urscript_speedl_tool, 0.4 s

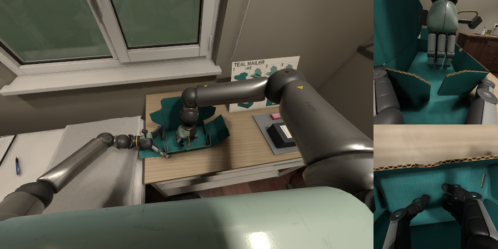R -3 648 342, -6 100 -1, -99 -6 -16, 25, tips 0 -22 145, 23 21 147, 0 21 146, -23 21 146. L -96 631 338, 98 14 13, 13 0 -99, 126, tips 0 91 135, 23 -103 128, 0 -98 133, -23 -94 135. Base. Head -5 55. Camera 670, 0 82 57, 100 0 0

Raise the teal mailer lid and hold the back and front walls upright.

speedl(in_tool([0.000, 0.000, 0.000, 0.00, 0.00, 0.00]), a=5) # right
rq_move(193) # right
set_thumb([0.000, 0.000, 0.000]) # right
set_index([0.000, 0.000, 0.000]) # right
set_middle([0.000, 0.000, 0.000]) # right
set_ring([0.000, 0.000, 0.000]) # right
speedl(in_tool([0.000, 0.000, 0.000, 0.00, 0.00, 0.00]), a=5) # left
rq_move(0) # left
set_thumb([0.000, -0.039, 0.021]) # left
set_index([0.000, 0.002, 0.004]) # left
set_middle([0.000, 0.006, 0.006]) # left
set_ring([0.000, 0.031, 0.013]) # left
set_base([0.000, 0.000, 0.000])
set_head([0.00, 0.00])
